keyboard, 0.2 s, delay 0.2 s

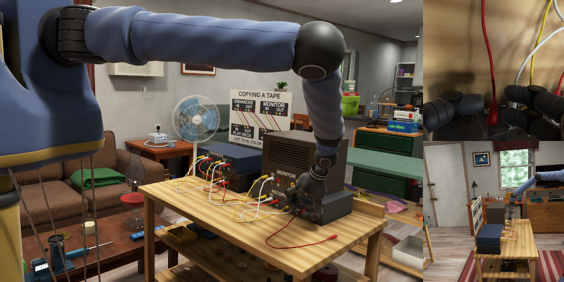R 348 476 1180, -16 90 40, -60 -41 68, 22, tips 0 -23 158, 15 22 160, -15 22 160. Base. Camera 1319, 1 18 98, 100 -3 0

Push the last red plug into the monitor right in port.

> d21 r1 s32 k7 e2 l3 x1
